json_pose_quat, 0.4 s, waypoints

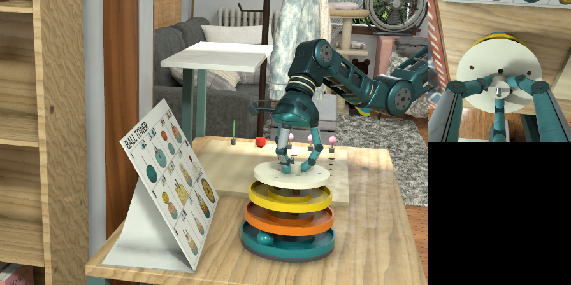R 509 434 183, 0 1 -100, -38 -92 -1, 30, tips 0 -24 152, 20 11 152, -21 12 152. Base. Camera 431 1729 585, 18 -95 -27, -98 -20 3
{"arm": {"position": [0.509, 0.434, 0.183], "rotation": [0.006, -0.981, 0.195, 0.002], "gripper": 0.030, "thumb": [0.000, -0.024, 0.152], "index": [0.020, 0.011, 0.152], "middle": [-0.021, 0.012, 0.152]}, "base": [0.000, 0.000, 0.000]}

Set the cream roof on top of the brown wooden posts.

{"arm": {"gripper": 0.027}}
